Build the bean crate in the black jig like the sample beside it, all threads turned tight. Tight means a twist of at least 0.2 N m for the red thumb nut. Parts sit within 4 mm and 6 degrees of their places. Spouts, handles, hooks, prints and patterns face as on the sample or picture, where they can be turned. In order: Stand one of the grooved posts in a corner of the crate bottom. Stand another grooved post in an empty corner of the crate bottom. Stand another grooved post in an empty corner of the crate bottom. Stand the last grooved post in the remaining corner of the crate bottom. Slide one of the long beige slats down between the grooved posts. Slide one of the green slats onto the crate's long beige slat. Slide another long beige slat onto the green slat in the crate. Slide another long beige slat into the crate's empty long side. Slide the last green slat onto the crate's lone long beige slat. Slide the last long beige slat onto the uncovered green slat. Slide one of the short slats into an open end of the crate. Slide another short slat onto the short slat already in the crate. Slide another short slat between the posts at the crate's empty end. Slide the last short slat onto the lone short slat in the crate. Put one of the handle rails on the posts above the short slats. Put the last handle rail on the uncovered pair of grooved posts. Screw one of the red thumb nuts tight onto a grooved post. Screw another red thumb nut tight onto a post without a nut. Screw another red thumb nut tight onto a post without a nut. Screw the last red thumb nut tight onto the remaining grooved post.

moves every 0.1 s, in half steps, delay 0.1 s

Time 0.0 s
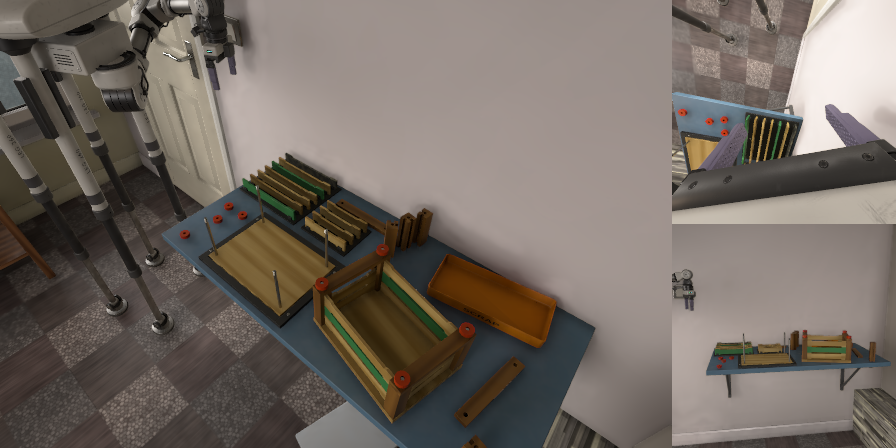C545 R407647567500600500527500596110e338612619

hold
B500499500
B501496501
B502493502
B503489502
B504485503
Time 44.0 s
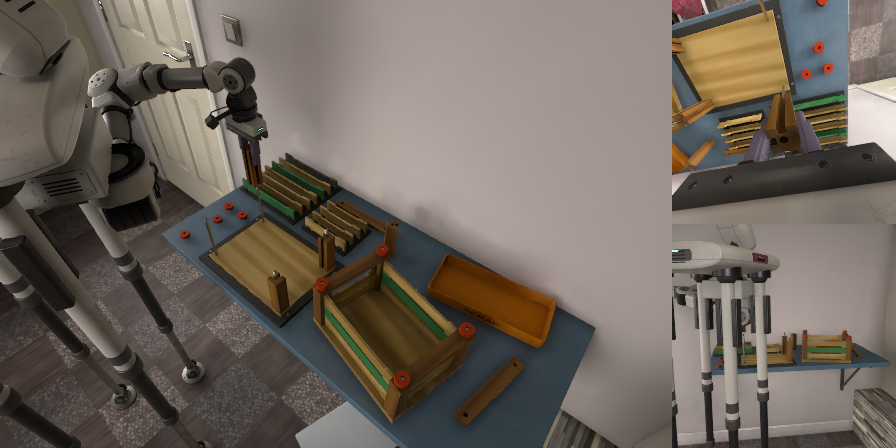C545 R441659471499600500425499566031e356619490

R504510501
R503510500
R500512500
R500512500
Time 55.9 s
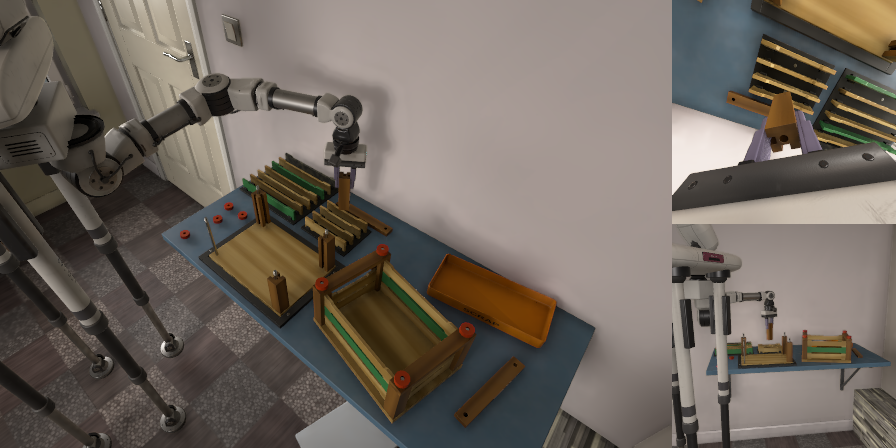C545 R501682476500600500401500512031e416626503

B480536500
B482532500
B485527500
B488522500
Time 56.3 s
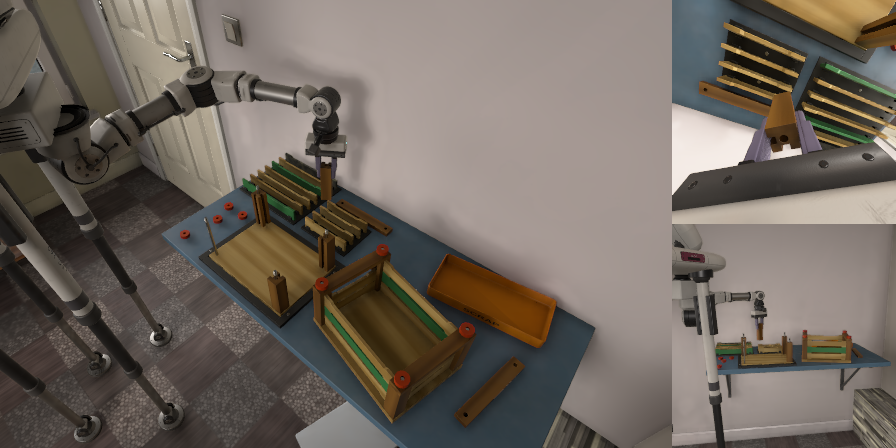C545 R489682487500600500401500512031e404626513

B491517500
B494511500
hold
hold
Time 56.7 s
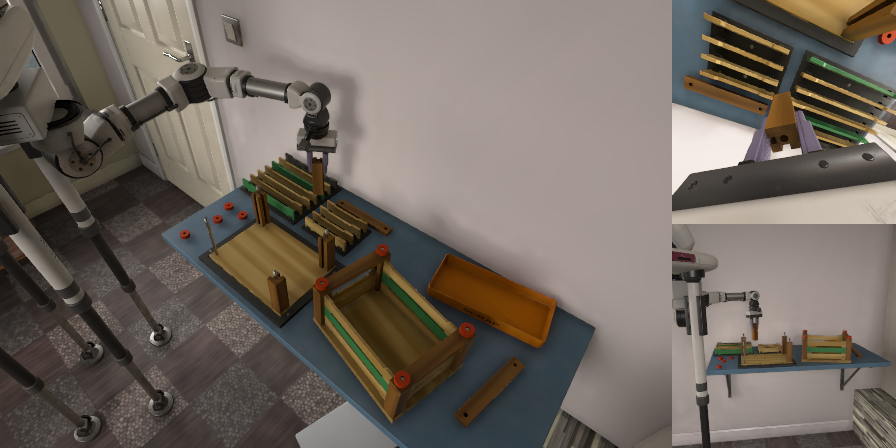C545 R485682491500600500401500512031e399626517

hold
hold
hold
R495486496
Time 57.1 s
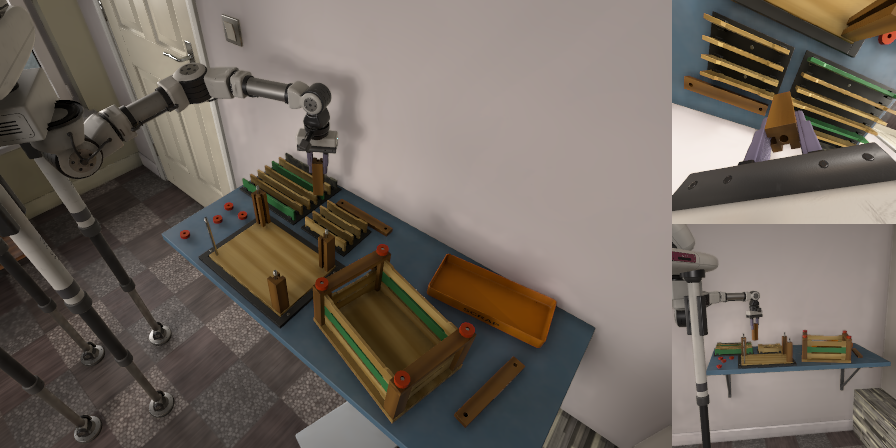C545 R485682490500600500401500512031e400626517

R488470490
R465456476
R444448462500504500500
R430450450500512500500
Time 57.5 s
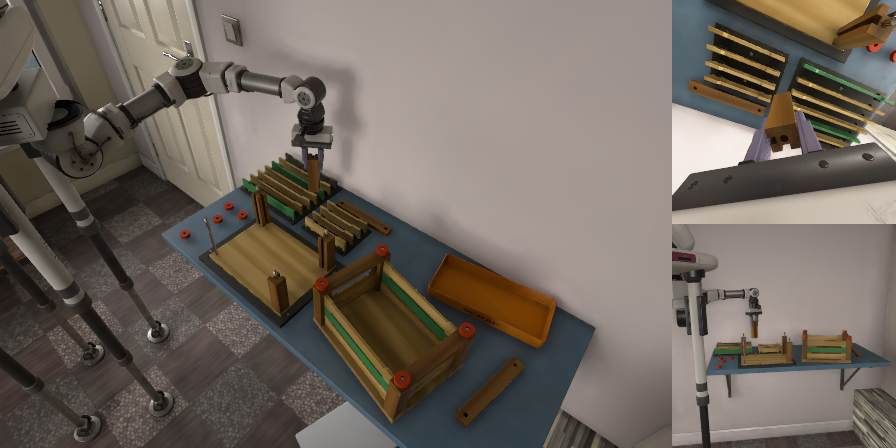C545 R479674486500600500401500513031e396621520

R422456444499518502500
R416464442499522502500
R415466440499526502500
R413470439499526502500
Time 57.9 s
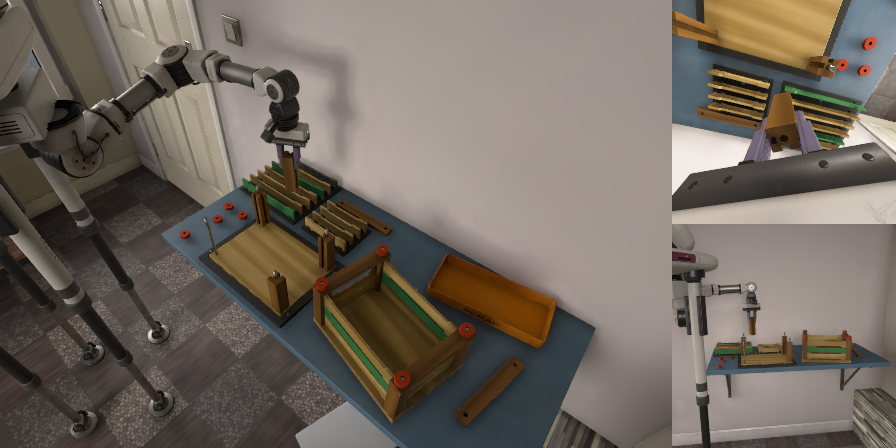C545 R462666474501600500404500528031e388615524

R413474439499526502500
R413476439499526502500
R411476438499528502500
R411476438499528502500
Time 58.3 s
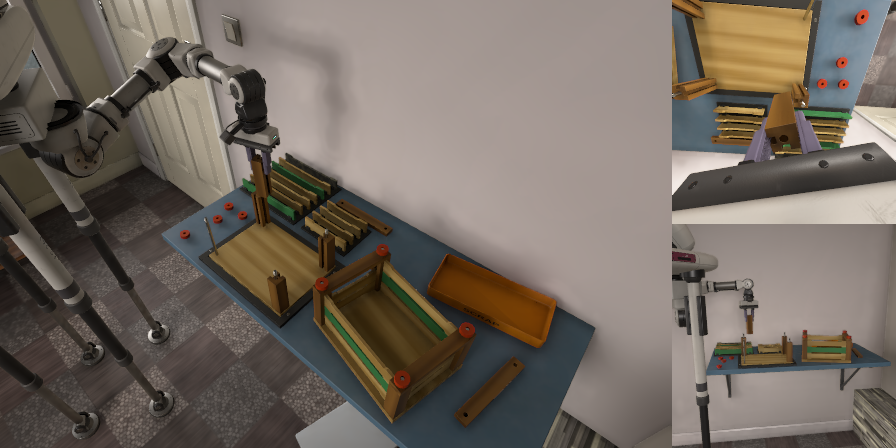C545 R444661461500600500411501546031e383612526

R410476439500526500500
R411478438500526500500
R411482438499526502500
R413486439500520503500
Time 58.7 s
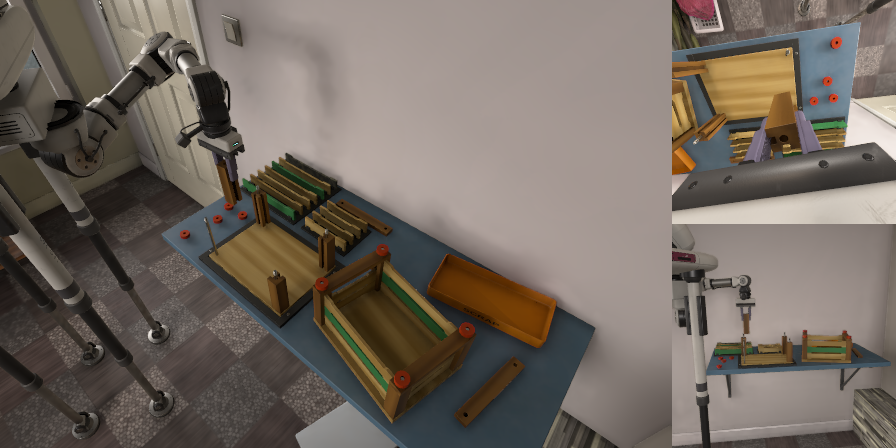C545 R425656448501600500421501561031e381608526

R419492441499512502500
R439502455499506502500
R459512471e515508494
R480516486e520526498
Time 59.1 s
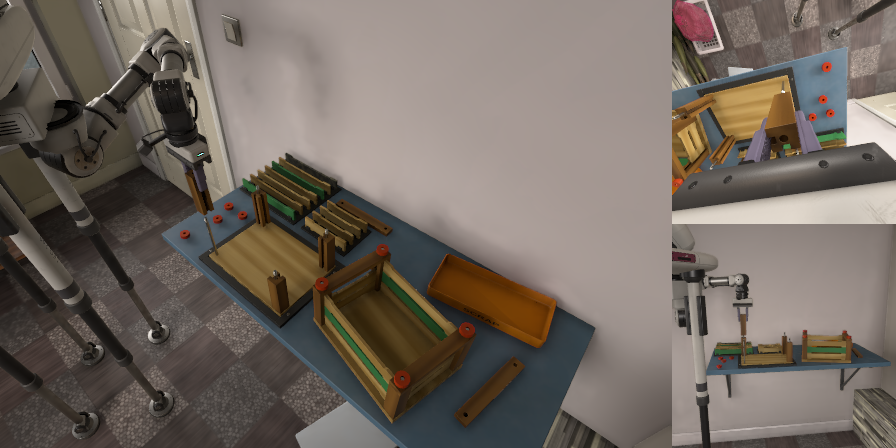C545 R412657439500600500425500566031e383607524

R494516495e517532504
Re512522502
hold
R501500498
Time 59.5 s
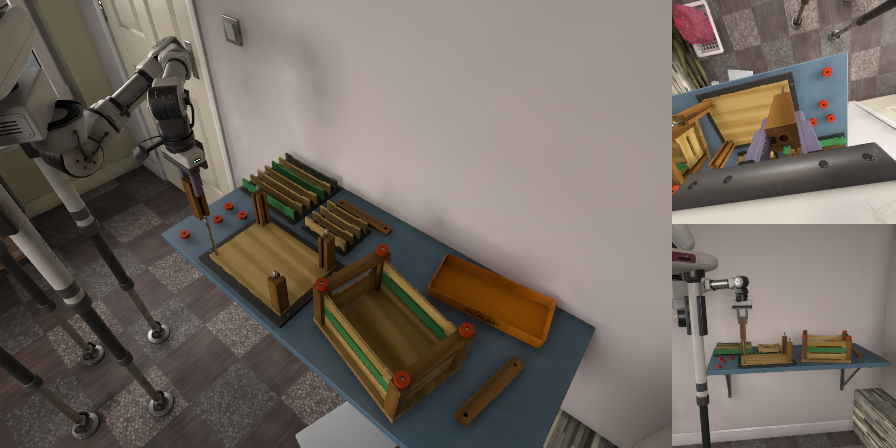C545 R411659438500600500425500566031e386611524

hold
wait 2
R502502501
R504504501
R506508502
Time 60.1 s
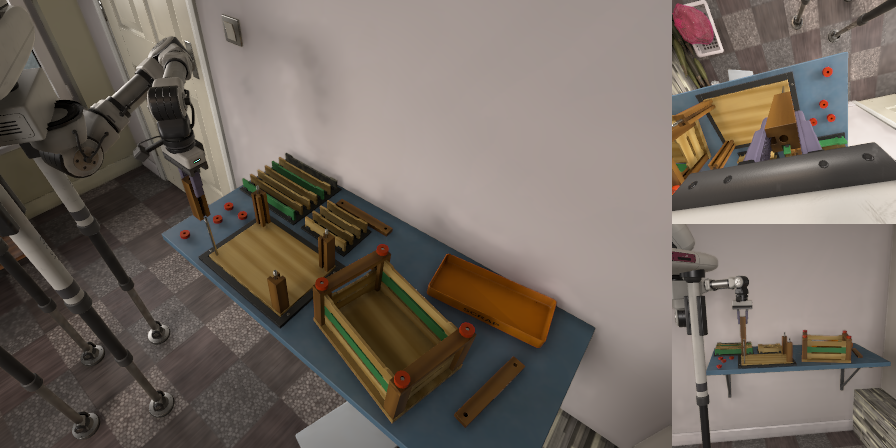C545 R412659438500600500425500566031e386611524

R509508502
R506510502
R503510500
R500512500
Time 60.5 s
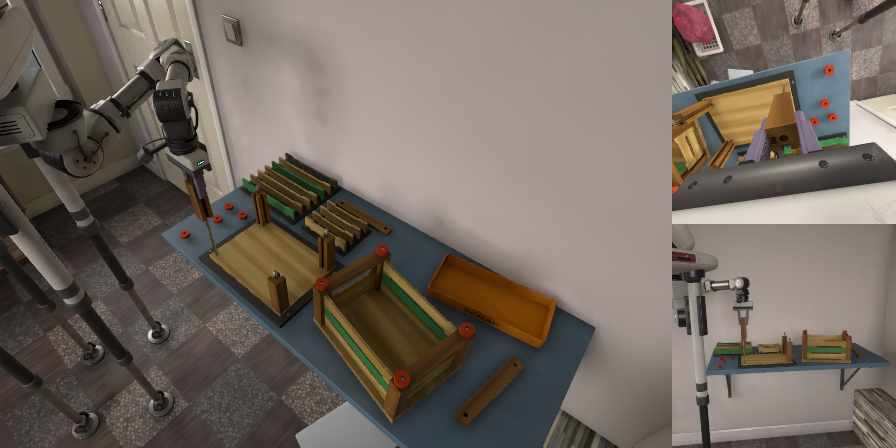C545 R413661439500600499425500566031e386612524

R500510500
R501510498
R501512498
R501512498
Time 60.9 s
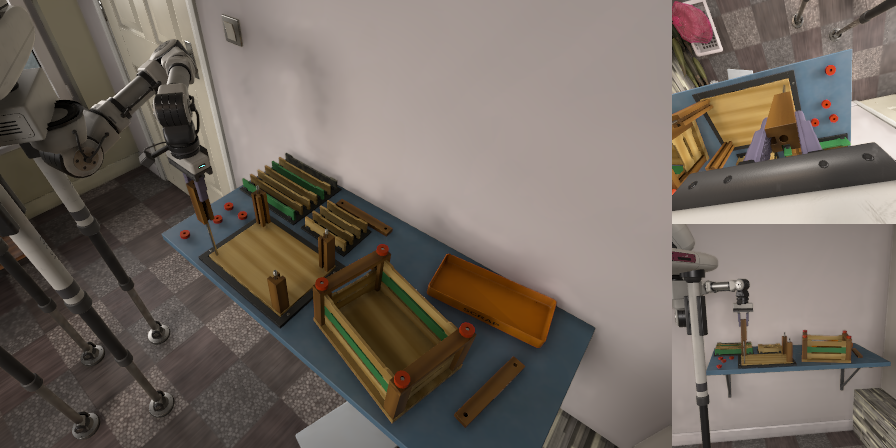C545 R413663438500600500425500566031e387613524

R501510498
R500506503
R498504506
R496504502
